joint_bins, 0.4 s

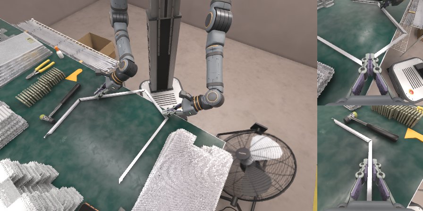R joints -18 10 103 -40 -88 -84, 325 -436 785, 0 -77 -64, -100 0 0, 10. L joints 40 -15 24 45 -77 69, 500 -120 787, -22 -80 -57, -96 26 0, 0. Torso joints 755. Camera 879 -245 1436, -54 13 -83, 20 98 1

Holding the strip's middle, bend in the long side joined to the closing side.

134 125 123 124 147 110 0 128 128 128 128 128 128 0 128
